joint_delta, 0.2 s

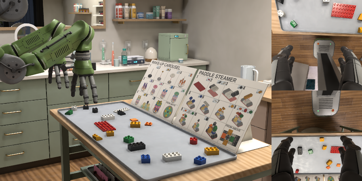R joints -8 -54 90 82 106 164 24, 354 -157 1027, 0 0 -100, 0 100 0, 126, tips 18 -74 147, 18 74 147, -18 74 147, -18 -74 147. L joints -7 -57 93 81 111 158 -152, 352 163 1027, 0 0 -100, 0 -100 0, 126, tips 18 74 147, 18 -74 147, -18 -74 147, -18 74 147. Torso joints 794. Base. Camera -134 -1420 1348, 49 85 -21, 87 -50 0

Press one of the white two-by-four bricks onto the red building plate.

R500494501506500500500500 L499494501506499501501500 B549493497
